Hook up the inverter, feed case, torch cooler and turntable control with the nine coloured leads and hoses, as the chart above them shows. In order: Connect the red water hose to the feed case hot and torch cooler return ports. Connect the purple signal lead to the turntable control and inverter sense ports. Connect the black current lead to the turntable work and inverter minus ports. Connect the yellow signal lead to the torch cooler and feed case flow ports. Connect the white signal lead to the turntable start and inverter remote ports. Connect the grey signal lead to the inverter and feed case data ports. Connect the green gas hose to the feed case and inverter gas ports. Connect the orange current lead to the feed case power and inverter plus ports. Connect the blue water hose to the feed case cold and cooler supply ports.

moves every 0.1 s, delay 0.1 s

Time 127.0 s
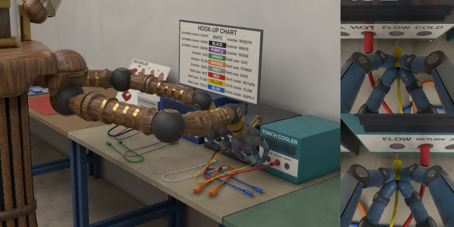C516 R590687746548580535497542409008t500482679i518500679m505510675r490496675e496616637 L563685783545583533589461478007t500517678i518500679m503491672r488504675e443616815

R499499500
hold
R499499501
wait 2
R499498500
hold
R501498502 L500499502
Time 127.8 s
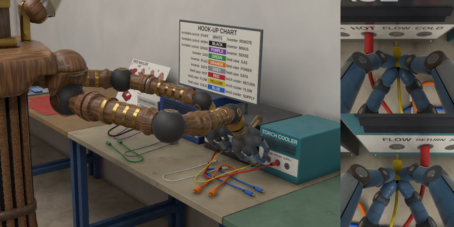C516 R590687747548580535497542409008t500482679i518500679m505510675r490496675e496616637 L564686783545583533589461478007t500517678i518500679m503491672r488504675e443616815

R504498505 L504500504500500499500
R505498506 L505500505
R503498505 L503500504
R502498502 L501498503
R501498501 L501498502
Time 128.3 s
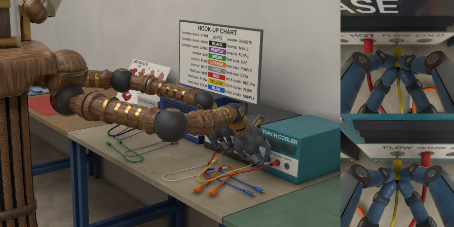C516 R593687749548580535497542409008t500482679i518500679m505510675r490496675e498616640 L566686785545583533589460478007t500517678i518500679m503491672r488504675e444616813

R501498502 L500499502501502498500
R501499502 L499502504503504495500
R501499502 L498502505504504495500
R500499502 L499501503502502497500
R500499501501500499500 L500499502
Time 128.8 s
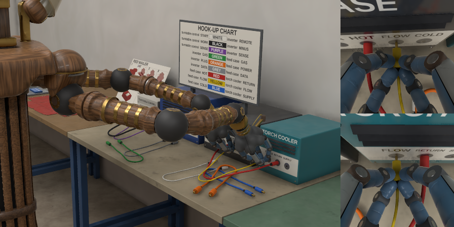C516 R594687749548580535497542409008t500482679i518500679m504510675r490496675e498616641 L566687785551579534586457472007t500517678i518500679m502490673r487504675e443617817

hold
R499499501
R499499502500500500500
R501498503 L499498501499499501500
R503497504 L498496498497497504500
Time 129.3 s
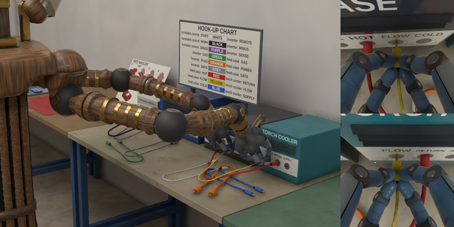C516 R594687749548580536497542410008t500482679i518500679m504510675r490496675e498617641 L566687785550580534586457473007t500517678i518500679m502490673r487504675e443617817

R505496506501500499500 L497496497497496505500
R507494508 L496498497
R509493511 L498500500
R511492513 L500500503
R510493511 L501500503
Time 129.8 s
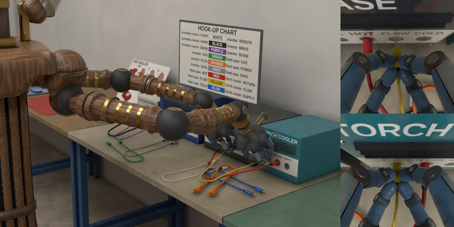C516 R597685751548580536496542410013t500483679i517500679m499515677r485501677e500616644 L566686784545583533589460477007t500517678i518500679m502490672r487504675e444616813

L502499502
R504499505501500497500 L501500503501501498500
R498504500502500496500 L499502504503503495500
R494506497505500494500 L498503504503504495500
R494505496507500491500
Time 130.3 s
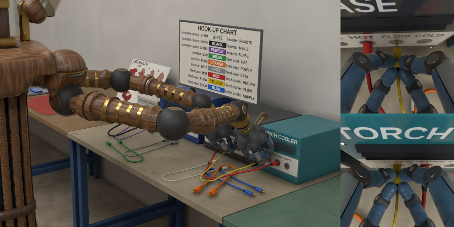C516 R596686751551578537498544410011t500483679i517500679m502513676r488499676e498618641 L566687785551579534586457473007t500516678i518500679m502490673r487503675e443617817

R495503496506500492500
hold
hold
hold
hold
R498498500
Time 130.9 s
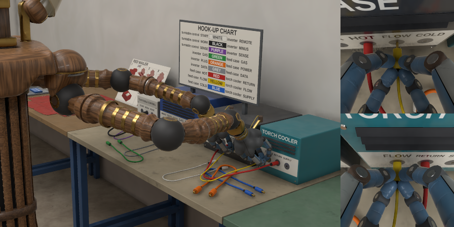C516 R595687750556572541501549413008t500483679i517500679m504510675r490496675e495623637 L566687786551579534586457472007t500516678i518500679m502490673r487503675e443617818

R497498499
hold
hold
hold
L498497499498498502500
L497495497496495505500
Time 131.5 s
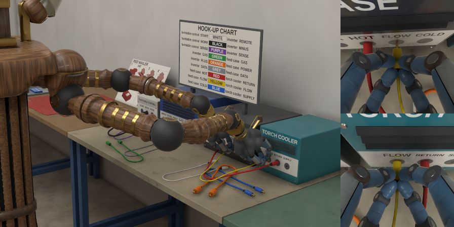C516 R595686750556572541501549413007t500482679i518499679m504509675r491496675e495623637 L566687785550580534586457473007t500516678i518500679m502490673r487503675e443617817

L496496497
hold
L499499502
L500498502500500500500
L501498502
